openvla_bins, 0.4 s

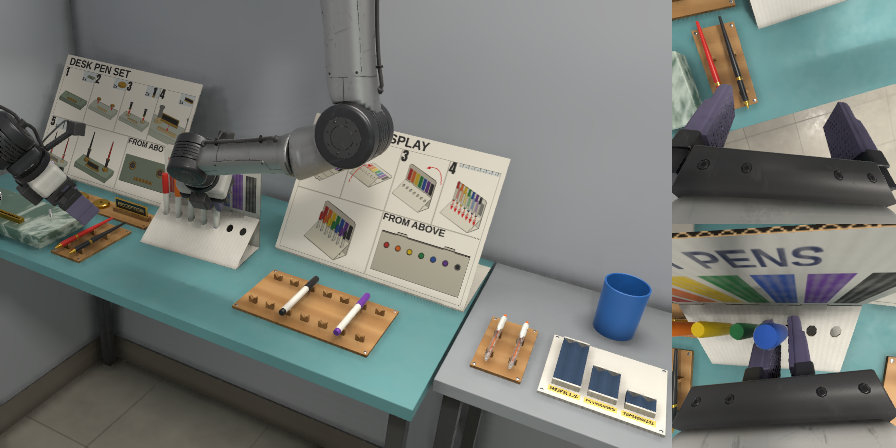R -247 -49 1307, 7 39 92, 98 16 -15, 12. L -475 -39 1169, 40 56 73, 64 40 -66, 94. Base. Camera 689, 7 -88 -46

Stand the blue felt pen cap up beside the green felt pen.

127 149 139 128 128 128 0 128 128 128 128 128 128 254 128 128 128
